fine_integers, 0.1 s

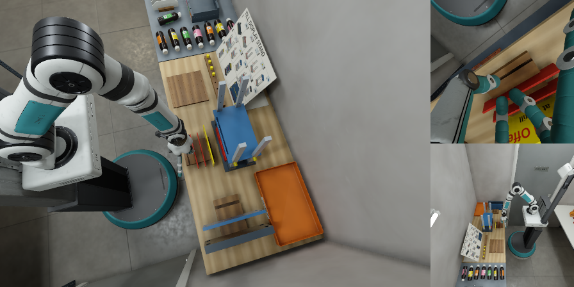R 440 -21 86, 0 0 -100, 100 0 0, 20, tips 0 -18 146, 110 -35 132, 11 14 147, -11 14 146, -113 -36 129. Base. Camera 488 -314 1026, 11 29 -95, 96 -26 3
43987,-2122,8584,-22228,-22189,92,1994,0,-1834,14637,10990,-3530,13200,1056,1433,14683,-1073,1416,14608,-11280,-3636,12930,0,0,0

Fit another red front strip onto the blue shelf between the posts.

43937,-2129,8599,-22244,-22199,90,2025,0,-1841,14637,11336,-3638,12848,1091,1444,14612,-1084,1448,14623,-11275,-3627,12937,2910,-3259,-18
